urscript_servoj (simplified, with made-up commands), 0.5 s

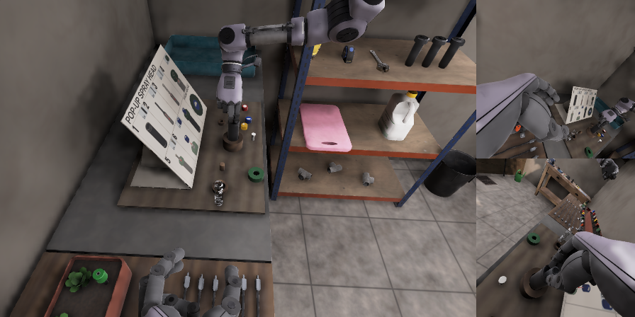R joints 3 31 75 69 -84 -98, 359 -401 994, 0 0 -100, 9 100 0, 14, tips 15 31 125, 22 59 126, 5 60 125, -12 43 55, -28 40 51. L joints -3 32 109 93 -63 11, 431 192 1230, -24 -88 -42, -97 26 0, 52, tips 15 -14 125, 23 -80 126, 5 -81 125, -11 -40 66, -27 -37 60. Torso joints 777. Base. Camera 409 322 1563, -7 -68 -73, -100 5 4
right: servoj([0.0494, 0.5422, 1.3024, 1.2028, -1.4586, -1.7182])
right: rq_move(218)
right: set_thumb([0.015, 0.031, 0.125])
right: set_index([0.022, 0.059, 0.126])
right: set_middle([0.005, 0.060, 0.125])
right: set_ring([-0.012, 0.043, 0.055])
right: set_little([-0.028, 0.040, 0.051])
left: servoj([-0.0515, 0.5581, 1.9002, 1.6200, -1.1074, 0.1897])
left: rq_move(118)
left: set_thumb([0.015, -0.014, 0.125])
left: set_index([0.023, -0.080, 0.126])
left: set_middle([0.005, -0.081, 0.125])
left: set_ring([-0.011, -0.040, 0.066])
left: set_little([-0.027, -0.037, 0.060])
set_torso([0.777])
set_base([0.000, 0.000, 0.0000])

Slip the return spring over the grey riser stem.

right: servoj([-0.0018, 0.5494, 1.4924, 1.2007, -1.4884, -1.5718])
right: rq_move(154)
right: set_thumb([0.015, 0.019, 0.125])
right: set_index([0.023, 0.074, 0.126])
right: set_middle([0.005, 0.073, 0.125])
right: set_ring([-0.012, 0.041, 0.064])
right: set_little([-0.028, 0.039, 0.055])
left: servoj([-0.0516, 0.5592, 1.8999, 1.6217, -1.1063, 0.1881])
left: rq_move(117)
left: set_thumb([0.015, -0.013, 0.125])
left: set_index([0.024, -0.080, 0.126])
left: set_middle([0.005, -0.081, 0.126])
